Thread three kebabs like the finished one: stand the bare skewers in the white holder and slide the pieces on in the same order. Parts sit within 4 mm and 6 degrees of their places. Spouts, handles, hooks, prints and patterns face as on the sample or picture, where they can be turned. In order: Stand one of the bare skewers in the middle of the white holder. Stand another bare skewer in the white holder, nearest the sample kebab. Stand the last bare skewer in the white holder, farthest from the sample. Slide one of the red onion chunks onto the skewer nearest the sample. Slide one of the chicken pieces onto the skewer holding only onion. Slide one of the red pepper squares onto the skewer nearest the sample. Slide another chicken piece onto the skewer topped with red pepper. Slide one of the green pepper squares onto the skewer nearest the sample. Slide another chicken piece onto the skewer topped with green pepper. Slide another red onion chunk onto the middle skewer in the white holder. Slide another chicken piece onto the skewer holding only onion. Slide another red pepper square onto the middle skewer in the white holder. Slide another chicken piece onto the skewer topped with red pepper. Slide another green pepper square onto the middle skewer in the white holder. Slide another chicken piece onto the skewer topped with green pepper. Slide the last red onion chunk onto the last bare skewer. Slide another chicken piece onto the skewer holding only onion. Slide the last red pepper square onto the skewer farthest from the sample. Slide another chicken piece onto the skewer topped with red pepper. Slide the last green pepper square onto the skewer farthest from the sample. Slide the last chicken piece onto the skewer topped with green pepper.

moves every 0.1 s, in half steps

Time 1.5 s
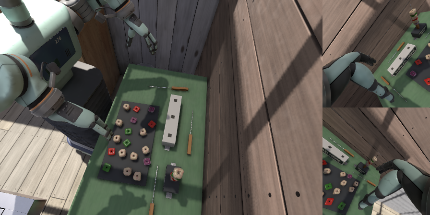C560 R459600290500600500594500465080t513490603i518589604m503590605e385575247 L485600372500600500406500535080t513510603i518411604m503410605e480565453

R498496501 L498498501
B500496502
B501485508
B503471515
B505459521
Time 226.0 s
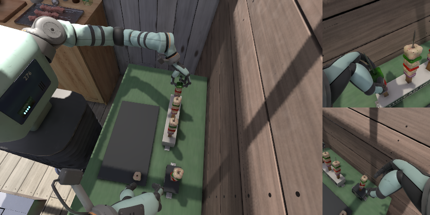C560 R495595255499591542600500501019t513517604i513562605m505536562e408577203 L528643361491589455402500518013t515480591i515444591m506462552e452628427

hold
hold
Li501510497
Lt500491499i500507502m500500501
Lt502499507i499496511m500501503
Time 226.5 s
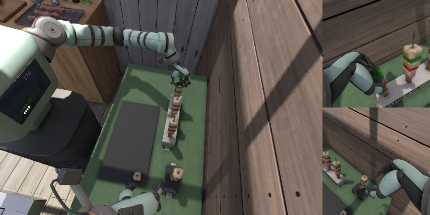C560 R494594255500591542600500501019t513517604i513562605m505536562e408577203 L528643361491589455402500518014t514480591i514444592m506462552e452628427

Lt498514513i497479514m500500505
Lt495527511i498471508m500499506
Lt498528505i500478502m500500505
Lt500518499m500500504
Li501495498m500501504
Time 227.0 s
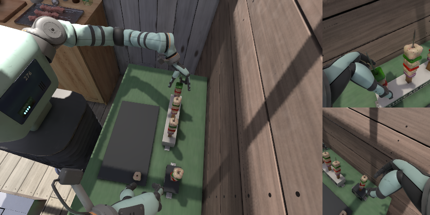C560 R495595255499591542600500501019t513517604i513562605m505536562e408577203 L528643361491589455402500518056t513507604i512414605m506463560e452628427

L496496500t500503499i501497499
hold
Lm499500502
hold
hold
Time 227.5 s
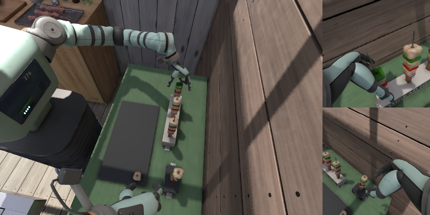C560 R494595255499591542600500501019t513517604i513562605m505536562e408577203 L527643361491589455402500518060t513510603i513411604m505463563e452628427

L494476513506500499500t500493501i500508501m500500501
L484454528511500498500t500487501i500513501m501500500
L459450536511498498500t500485501i500516501
L431456537508498498500t500487500i500514500m500500499e467476550
L411470523503496498500t500489500i500506500e457484552
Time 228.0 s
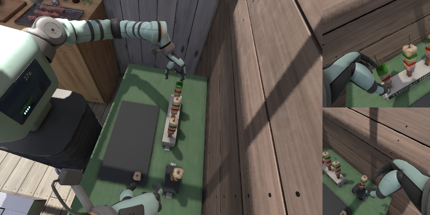C560 R495595255499591542600500501019t513517604i513562605m505536562e408577203 L519634368494592462401500517036t513495605i513429605m505463563e448622435

L403484502500496500500t500494500i500505500e458486546
L417488463499496503500t500497500i500503500e487490517
L439488427498496504500t500492499i500510499m500500498e522494482
L460484407497496502500t500501500i500501500m500500499e546498456
L471484401498496501500t500501500e557500440
